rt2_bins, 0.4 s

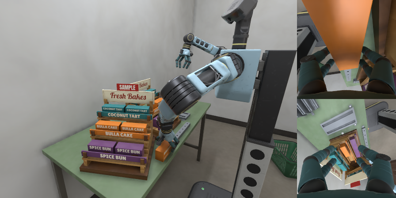R 444 -278 411, 9 23 -97, -93 37 0, 54, tips 18 -35 131, 19 35 131, -19 34 131, -19 -35 131. L 313 214 14, 9 -38 -92, 99 -7 13, 65, tips 19 40 131, 19 -41 131, -19 -40 131, -19 41 131. Base. Camera 4 895 532, 52 -80 -31, -84 -54 0

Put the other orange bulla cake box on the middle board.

0 128 128 128 128 128 128 132 128 128 128 128 128 128 128 128 128 128 128 128 128 136 159 127 129 129 157 128 118 128 128 138 128 128 138 128 128 118 128 128 128 128
